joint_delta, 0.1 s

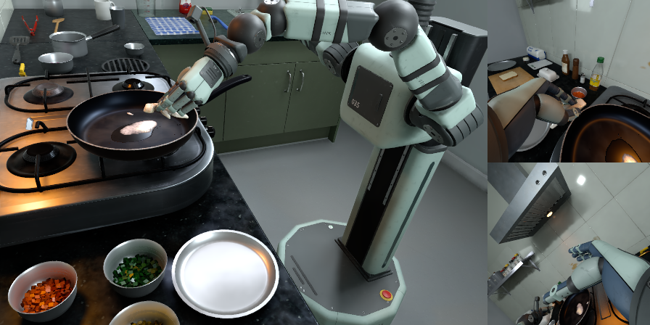R joints 145 84 88 107 34 -12 20, 458 -299 1314, 36 92 14, 92 -38 13, 81, tips 13 -10 103, 18 89 104, 3 90 105, -11 90 102. L joints 137 -7 30 59 52 -14 60, 716 119 1087, 69 -29 -66, -38 -92 0, 1, tips 13 -29 104, 13 -48 105, 5 -37 59, -8 -35 52. Torso joints 597. Camera 823 690 1373, -36 -74 -57, -92 38 9

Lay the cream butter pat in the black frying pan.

R500499500500500500500500 L476496519501432530479499t501499500i500502499m500500500r500500500
